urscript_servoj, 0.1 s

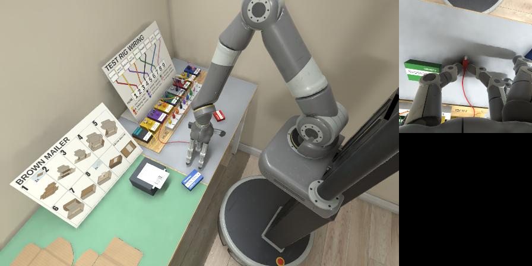R joints 5 42 25 128 -61 23 -49, 441 128 825, 1 0 -100, -35 94 0, 7, tips 0 -18 176, 30 108 169, 0 12 178, -30 108 170. Torso joints 814. Base. Camera 64 595 1777, 37 -44 -82, -76 -65 0
servoj([0.0787, 0.7351, 0.4337, 2.2394, -1.0598, 0.4043, -0.8548])
rq_move(243)
set_thumb([0.000, -0.018, 0.176])
set_index([0.030, 0.108, 0.169])
set_middle([0.000, 0.012, 0.178])
set_ring([-0.030, 0.108, 0.170])
set_torso([0.814])
set_base([0.000, 0.000, 0.0000])

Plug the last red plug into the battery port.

servoj([0.0967, 0.7208, 0.4529, 2.2448, -1.0466, 0.4198, -0.8759])
rq_move(255)
set_thumb([0.000, -0.013, 0.174])
set_index([0.030, 0.101, 0.173])
set_middle([0.000, 0.006, 0.175])
set_ring([-0.030, 0.111, 0.168])
